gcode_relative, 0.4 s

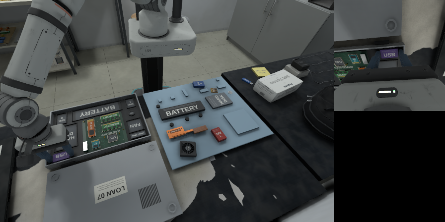R 652 -377 26, 1 0 -100, 19 -98 0, 53. Base. Camera 942 -93 536, -64 13 -76, 17 99 3

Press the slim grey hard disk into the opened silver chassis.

G91 G1 X-0.7 Y0.3 Z5.4 A0.0 B0.0 C0.0 S63.6
